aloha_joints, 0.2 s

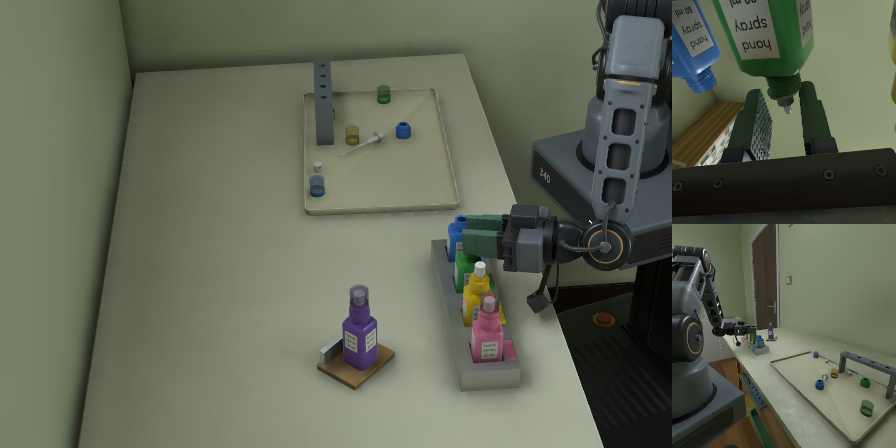R joints -53 38 112 -88 85 -28, 463 222 122, 80 -60 -9, 60 80 2, 26. Torso joints 408. Base. Camera 1086 1374 1082, -27 -76 -58, -93 36 -3
[-0.921, 0.671, 1.960, -1.533, 1.487, -0.490, 0.28, 0.408, 0.000, 0.000, 0.000]

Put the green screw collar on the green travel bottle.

[-0.921, 0.654, 1.963, -1.532, 1.488, -0.503, 0.28, 0.408, 0.000, 0.000, 0.000]
